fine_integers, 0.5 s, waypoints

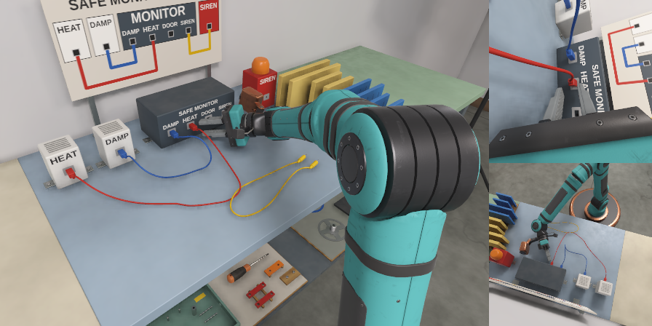R 717 -419 49, 91 33 -25, 25 6 97, 27. Camera 166 212 579, 43 -66 -62, -82 -57 4
71693,-41919,4880,12023,16647,13121,2711

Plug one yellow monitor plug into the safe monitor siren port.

61505,-43084,11746,15611,18115,6686,2711
